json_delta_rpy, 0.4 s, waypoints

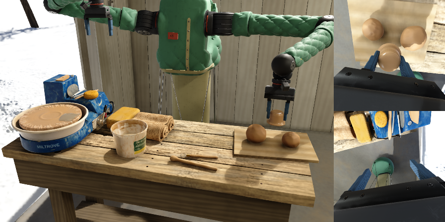R 571 -291 395, 0 0 -100, 0 -100 0, 110. L 716 551 102, 21 -2 -98, -8 -100 0, 53. Camera 1944 479 633, -88 -28 -39, -29 96 -3

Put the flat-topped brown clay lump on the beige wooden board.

{"right": {"position": {"x": -0.2, "y": 0.1, "z": 0.1}, "rotation": {"roll": 0.1, "pitch": -0.1, "yaw": 0.0}}, "left": {"position": {"x": 1.2, "y": -0.9, "z": -9.0}, "grip": 0.46}}
